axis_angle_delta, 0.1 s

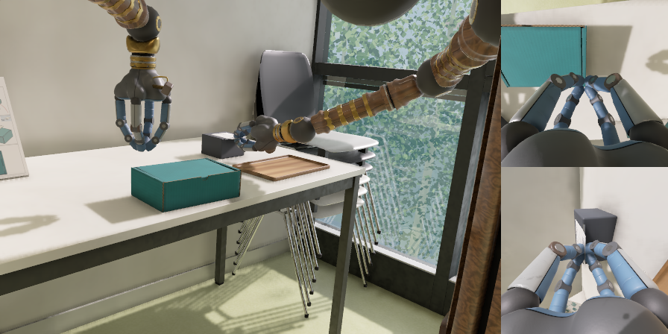R 956 -454 819, 97 2 -26, -19 70 -68, 2, tips 0 -11 178, 11 0 178, 0 11 178, -11 0 178. L 760 79 888, 0 0 -100, -65 76 0, 8, tips 0 14 179, 14 0 179, 0 -14 179, -14 0 179. Base. Camera -200 715 1128, 66 -71 -24, -72 -69 6

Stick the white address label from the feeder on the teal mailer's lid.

right position: -1.0 0.0 1.5; rotation: -0.41 0.90 0.16 0.2; gripper: 0.0; thumb: 0.0 1.2 -0.7; index: -1.6 0.0 -1.1; middle: -0.1 -1.6 -1.0; ring: 1.7 0.0 -1.1
left position: 0.0 0.0 0.0; rotation: -0.99 0.05 0.11 0.1; gripper: 0.8; thumb: 0.0 -0.1 0.0; index: 0.0 0.0 0.0; middle: 0.0 -0.1 -0.1; ring: 0.0 0.0 0.0
base: 0.0 0.0 0.0
